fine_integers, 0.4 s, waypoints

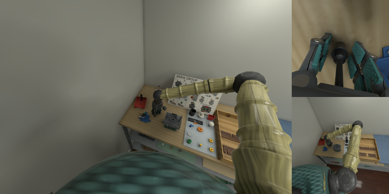R 661 -68 902, 0 0 -100, -61 80 0, 44. Base. Head 3 46. Camera 131 3 1658, 69 3 -72, 5 -100 0
66116,-6797,90188,-10026,29750,-57,4407,0,0,0,493,8021

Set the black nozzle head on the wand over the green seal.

66155,-6803,90189,-10007,29735,-74,404,8,0,1,493,8013
